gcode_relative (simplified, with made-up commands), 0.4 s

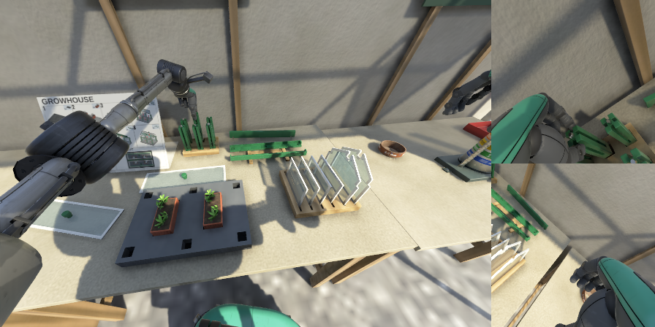R 523 -439 312, 0 0 -100, 94 34 0, 64, tips 15 7 124, 21 86 126, 4 86 125, -13 86 122, -27 89 109. L 760 304 160, 0 0 -100, -97 -25 0, 9, tips 15 -29 124, 15 -63 126, 7 -44 64, -9 -41 57, -21 -40 52. Base. Head 7 37. Camera 143 10 495, 71 9 -70, 12 -99 -2

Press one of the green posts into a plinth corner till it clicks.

T2 G91 G1 X-6.6 Y2.4 Z80.4 A0.0 B-0.1 C-6.7 S0.0
T2 M100 (thumb) 1.3 -7.8 -2.6
T2 M100 (index) 2.1 7.3 -2.6
T2 M100 (middle) 0.0 -1.0 -0.2
T2 M100 (ring) -1.1 -2.0 -0.9
T2 M100 (little) -0.3 -0.9 -0.9
